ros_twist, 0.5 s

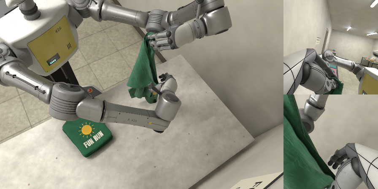R 615 139 370, -63 12 -77, 18 98 1, 58, tips 13 14 134, 25 88 136, 7 88 135, -11 89 131. L 561 151 613, -80 -26 -54, -8 94 -34, 0, tips 17 -42 135, 25 -57 136, 6 -54 136, -12 -52 132. Base. Camera 817 -301 1165, -25 39 -89, 81 58 3

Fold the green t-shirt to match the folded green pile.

right_twist: {linear: {x: -0.016, y: 0.008, z: -0.015}, angular: {x: 0.00, y: 0.00, z: 0.00}}
right_gripper: {position: 0.044}
right_thumb: {thumb_x: 0.003, thumb_y: 0.012, thumb_z: 0.000}
right_index: {index_x: 0.000, index_y: -0.012, index_z: 0.000}
right_middle: {middle_x: 0.000, middle_y: -0.013, middle_z: 0.000}
right_ring: {ring_x: 0.000, ring_y: -0.012, ring_z: 0.000}
left_twist: {linear: {x: 0.000, y: 0.000, z: 0.000}, angular: {x: 0.00, y: 0.00, z: 0.00}}
left_gripper: {position: 0.000}
left_thumb: {thumb_x: 0.000, thumb_y: 0.000, thumb_z: 0.000}
left_index: {index_x: 0.000, index_y: 0.000, index_z: 0.000}
left_middle: {middle_x: 0.000, middle_y: 0.000, middle_z: 0.000}
left_ring: {ring_x: 0.000, ring_y: 0.000, ring_z: 0.000}
cmd_vel: {linear: {x: 0.000, y: 0.000}, angular: {z: 0.000}}
